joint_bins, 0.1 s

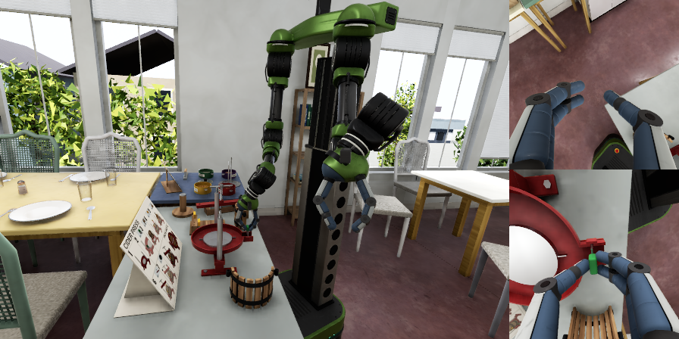R joints -50 3 73 -39 -67 -97, 385 54 844, -4 1 -100, -94 34 4, 6, tips 0 -13 145, 12 10 147, -12 10 147. L joints 50 22 98 38 -100 76, 512 631 1163, 32 41 -85, 58 -80 -16, 28, tips 0 23 145, 12 -22 146, -12 -22 146. Torso joints 819. Base. Camera 900 920 1386, -51 -82 -27, -86 51 5

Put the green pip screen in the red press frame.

128 129 125 127 130 130 0 128 128 128 128 128 128 128 128 128 128 128 128 128 128 128 57 128 128 128 128 128 128 128 128 128 128 128 128 128
